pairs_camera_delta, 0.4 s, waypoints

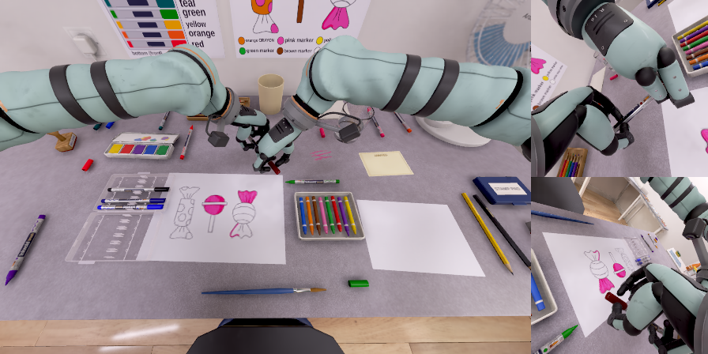R 15 -18 385, 0 54 84, -92 32 -21, 6, tips 11 26 90, 15 51 91, 5 38 53. L -23 -75 422, 1 56 83, -83 47 -30, 1, tips 16 -28 91, 16 -45 91, 6 -38 53. Base. Head 0 33. Camera 384, 0 -55 -84

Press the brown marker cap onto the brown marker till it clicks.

R: position x=+2 y=+1 z=-2 rotation rx=+0.2 ry=-0.3 rz=-0.2 grip=+7 thumb thumb_x=+3 thumb_y=-4 thumb_z=+1 index index_x=-1 index_y=+5 index_z=+0 middle middle_x=+0 middle_y=-1 middle_z=+9 | L: position x=+0 y=+0 z=-1 rotation rx=+0.1 ry=-0.2 rz=-0.2 grip=-1 thumb thumb_x=+1 thumb_y=-7 thumb_z=-3 index index_x=+2 index_y=+7 index_z=-5 middle middle_x=+0 middle_y=+1 middle_z=+1 | base forward=+0 left=+0 turn_left=+0.0
